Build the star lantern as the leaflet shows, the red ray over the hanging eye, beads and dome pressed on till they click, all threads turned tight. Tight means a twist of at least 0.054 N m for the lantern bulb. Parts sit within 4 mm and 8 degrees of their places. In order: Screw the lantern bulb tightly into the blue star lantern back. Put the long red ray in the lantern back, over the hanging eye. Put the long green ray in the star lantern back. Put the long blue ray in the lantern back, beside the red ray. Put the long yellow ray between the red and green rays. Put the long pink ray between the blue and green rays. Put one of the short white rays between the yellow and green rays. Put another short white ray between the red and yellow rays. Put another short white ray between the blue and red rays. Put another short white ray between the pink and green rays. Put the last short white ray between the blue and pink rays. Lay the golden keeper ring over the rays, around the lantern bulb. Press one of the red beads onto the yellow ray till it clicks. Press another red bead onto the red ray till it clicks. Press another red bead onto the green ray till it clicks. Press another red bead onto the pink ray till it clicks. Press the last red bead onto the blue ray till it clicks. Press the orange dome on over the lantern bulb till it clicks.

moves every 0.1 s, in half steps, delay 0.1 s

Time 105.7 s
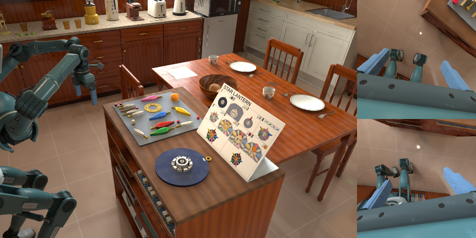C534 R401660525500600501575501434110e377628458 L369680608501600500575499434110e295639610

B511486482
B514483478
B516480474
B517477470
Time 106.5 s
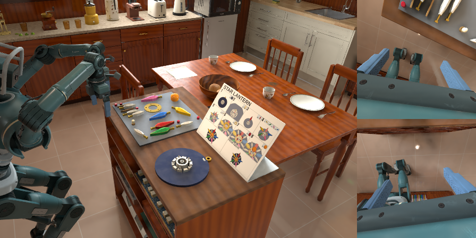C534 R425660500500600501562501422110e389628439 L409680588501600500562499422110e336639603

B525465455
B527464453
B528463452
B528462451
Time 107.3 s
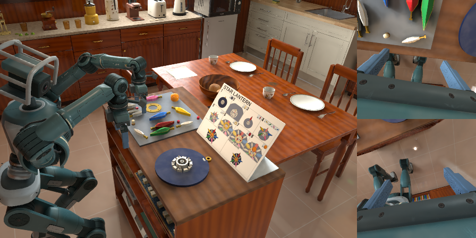C534 R454660450500600501536501407110e401628403 L464680539500600500536499407110e399639575

B528462451
B527463452
B527464453
B525466456
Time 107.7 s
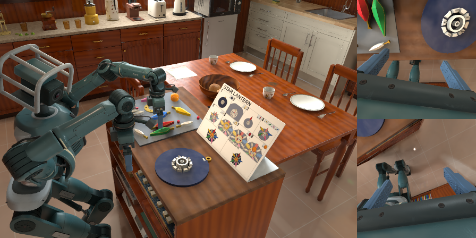C534 R462660423500600501522501402110e403628384 L485680509500600500522499402110e427639555

B524468459
B522471461
B521473464
B519475468
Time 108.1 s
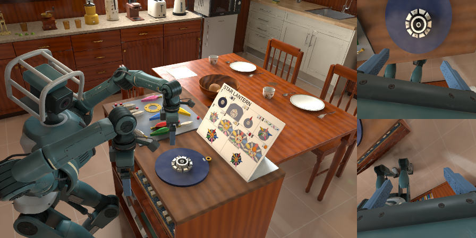C534 R465660400500600501509501400110e402628369 L499680483500600500509500400110e447639535

B517478471
B515481475
B512484479
B510487484
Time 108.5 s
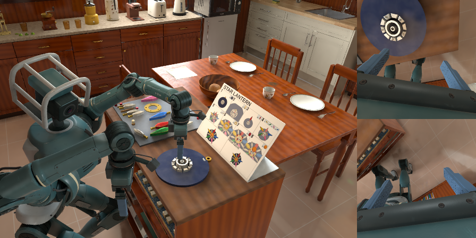C534 R466660385500600501501501400110e400628359 L507680465500600500501500400110e458639521

B507491488
B504495492
B502498497
hold
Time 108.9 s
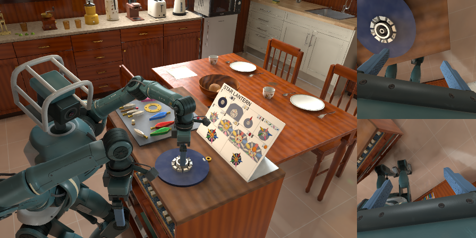C534 R466660380500600501499501400110e400628356 L508680459500600499499499400110e462639517

hold
hold
hold
L495500509500494500460
L488502520500488500460
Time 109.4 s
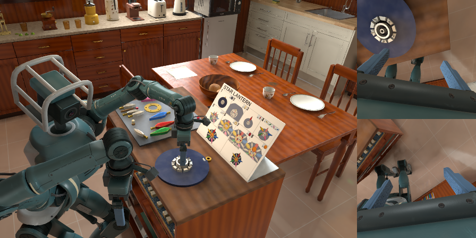C534 R466660380500600501499501400110e400628356 L508680459500600499500499400110e462638518

L480508536500480500460
L472514550500468500460
L461518568500458500460
L453522580500450500460e468476593
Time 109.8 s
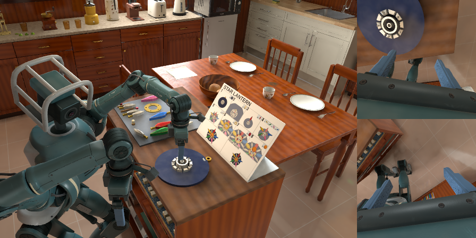C534 R466660380500600501499501400110e400628356 L503682468501600499520499402074e459634533

L449524586500446500460e460478593
L449526588501446502467e457484590
L449526588501446502500e454490585
L449526586499446502500e450494584
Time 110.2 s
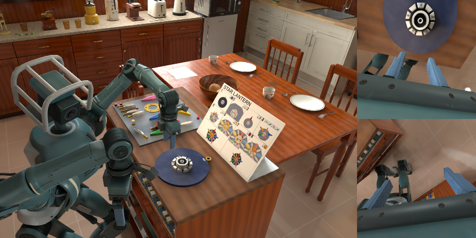C534 R466660380500600501499501400110e400628356 L492688488501600500557499418038e449631553

L449524586500446500500e445500580
L447526587502446501500e441506577
L447526587501446502500e447522581
L449524586499446502500e455550589
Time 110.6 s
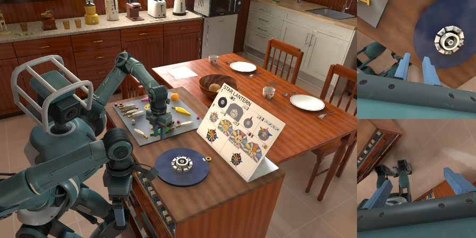C534 R466660380500600501499501400110e400628356 L480694507501600500586499449028e436633572

L451526586500446500500e455566589
L451526588502444501500e450576584
L449526588502444501500e443584578
L449526588502446501500e437592570
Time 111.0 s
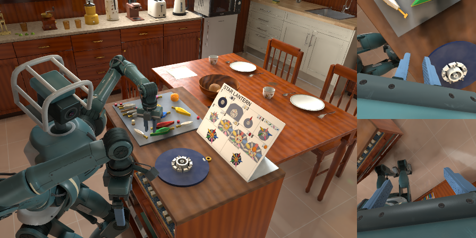C534 R466660380500600501499501400110e400628356 L469699526501600499599499489028e424650591

L450524590502446501500
L450526590501446502500
L451526588501446502500
L452524584504448501500
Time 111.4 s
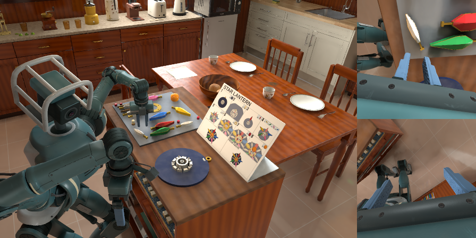C534 R466660380500600501499501400110e400628356 L457705546501600499595500530028e407674602

L464518563504460501500
L476510541501474502500
L483508533501482502500e471528500
L486508529502484501500e467512499
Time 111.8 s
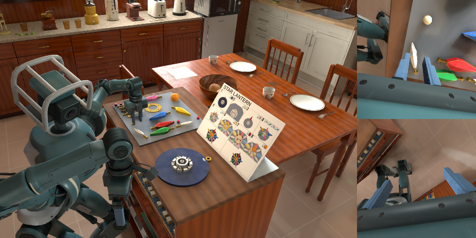C534 R466660380500600501499501400110e400628356 L450709558500600499584500555028e398688603

L484508529502484501500e465510499
L483508531502482501500e459510499
L479512540502476501500e447512496
L473516546500470500500e439514489
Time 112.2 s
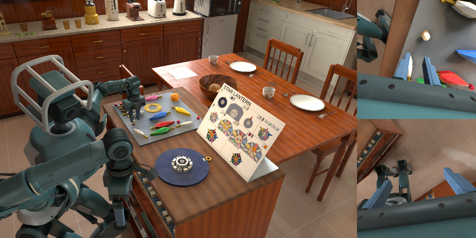C534 R466660380500600501499501400110e400628356 L446711565500600500575500566028e388690602

L477516539500476500500e451514489
L485510525500486500500e469506492
L493504511502494501500e488502497
hold
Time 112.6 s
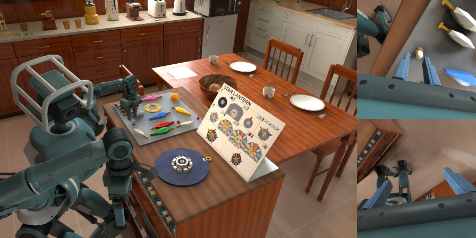C534 R466660380500600501499501400110e400628356 L442714572500600500564500577028e380692600

L500500500500500500500
hold
hold
L503508503
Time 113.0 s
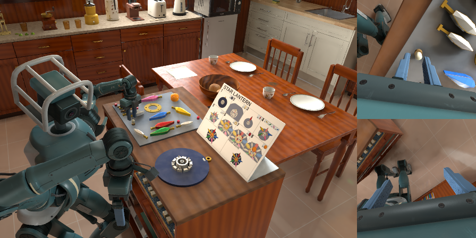C534 R466660380500600501499501400110e400628356 L442714572500600500564500577028e380692600

L507516506
L505524505e484488498
L503528503e480482497
L501524502e482486497
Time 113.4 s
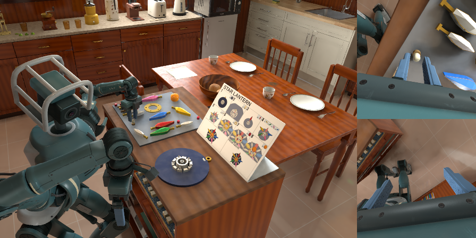C534 R466660380500600501499501400110e400628356 L443718573500600500564500577028e378690600

L500514500
L500506500
L500502500
hold
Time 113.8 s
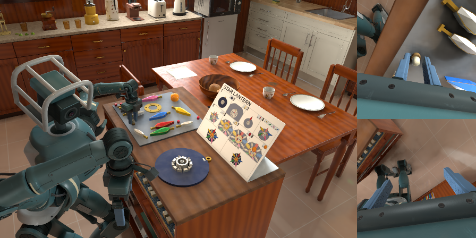C534 R466660380500600501499501400110e400628356 L443721573500600500564500577028e376689600

L500500500500498500500
hold
hold
L500500500500500500472
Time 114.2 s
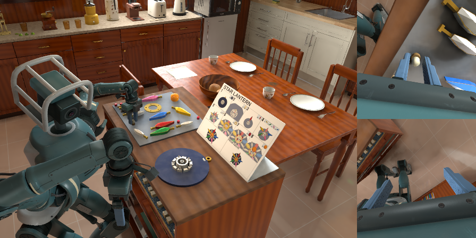C534 R466660380500600501499501400110e400628356 L443721573500600500563500578028e376689600

hold
hold
hold
hold
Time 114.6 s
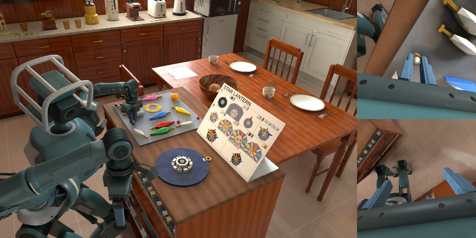C534 R466660380500600501499501400110e400628356 L443721573500600500563500578015e376689600

hold
L500490500
L500476500
L502456499
L505444495500496500500
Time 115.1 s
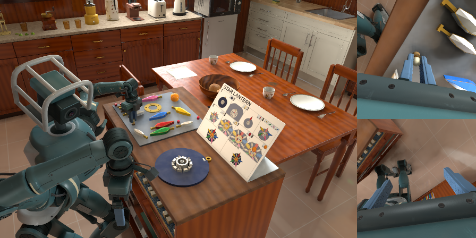C534 R466660380500600501499501400110e400628356 L443717573500600500563500577015e378689600

L513446483500486500500
L525458470500476500500
L540476453500462500500
L550490439500448500500
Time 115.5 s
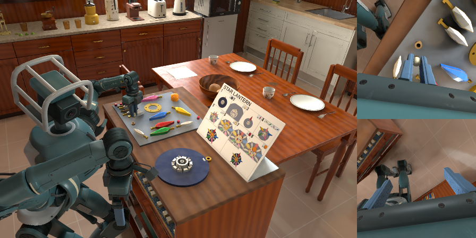C534 R466660380500600501499501400110e400628356 L447706568501600500552500586015e391684603

L559498429500440500500
L565500422500436500500
L565502421500432500500
L563502420501432498500
